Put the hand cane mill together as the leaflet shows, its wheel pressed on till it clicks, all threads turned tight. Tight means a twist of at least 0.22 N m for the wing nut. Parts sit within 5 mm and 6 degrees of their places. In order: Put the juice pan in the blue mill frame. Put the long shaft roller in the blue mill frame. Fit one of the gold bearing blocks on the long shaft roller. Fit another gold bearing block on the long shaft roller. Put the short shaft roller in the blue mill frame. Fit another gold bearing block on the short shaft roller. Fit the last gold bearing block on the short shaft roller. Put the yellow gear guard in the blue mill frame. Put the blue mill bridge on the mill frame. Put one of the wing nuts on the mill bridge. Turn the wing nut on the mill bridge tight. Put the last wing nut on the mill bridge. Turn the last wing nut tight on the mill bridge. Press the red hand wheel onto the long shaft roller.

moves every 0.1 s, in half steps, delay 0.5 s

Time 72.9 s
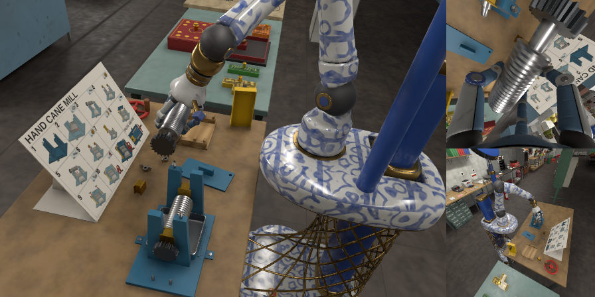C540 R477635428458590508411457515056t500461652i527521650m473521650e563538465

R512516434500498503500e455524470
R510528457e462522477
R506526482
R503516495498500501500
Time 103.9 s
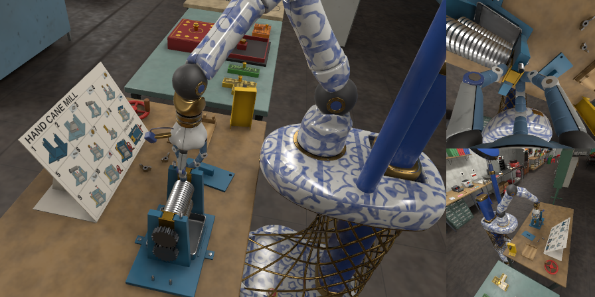C540 R489656412499600501519499598016t500467649i506504645m493504646e540548457

R500480503t500495497i508504500
R502464506500502500500t500496499
R510458521498506501500t500498501
R517456544494508502500t500499502
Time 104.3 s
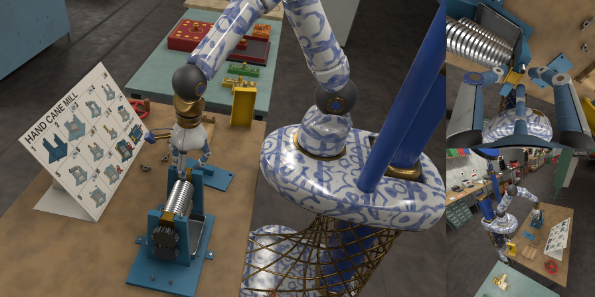C540 R489656412499600501519499598041t500468648i523514646m477513646e539548457

R527456574488516505500
R537460598482522507500
R543466611485524507500
R544470615491526508500
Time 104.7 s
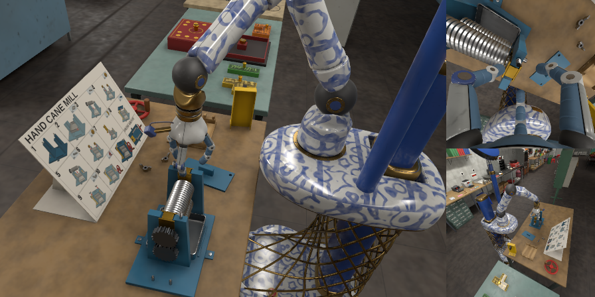C540 R489651413499600502521499598061t500461644i533519647m467519646e542547457

R544478618497532505500
R545484619501538504500
R545490619507544502500
R545496619513550499500
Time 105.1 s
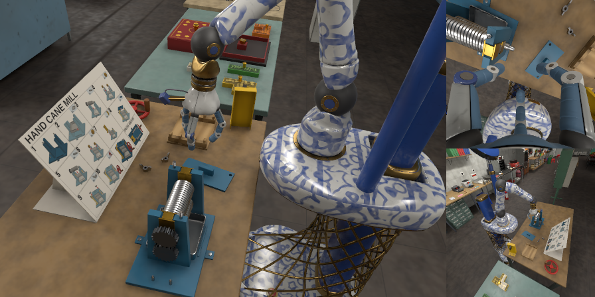C540 R495642430493599492533509594062t500461646i534519647m466519646e561538459

R545500619511548498500
R545500622506546495500
R547500624495544494500
R544500621485544495500
